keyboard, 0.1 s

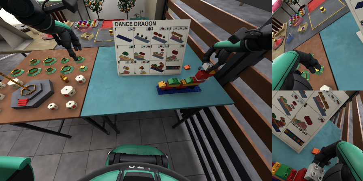R 329 276 332, 0 100 0, -9 0 100, 26, tips 16 25 124, 24 66 125, 7 66 125, -10 43 56, -22 42 51. L -264 226 365, -1 100 0, 23 0 -97, 60, tips 15 -9 125, 23 -84 126, 6 -84 125, -10 -41 66, -22 -39 60. Base. Head 3 44. Camera 1226, -1 82 57, 100 1 0

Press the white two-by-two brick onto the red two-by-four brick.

R> f6 x15
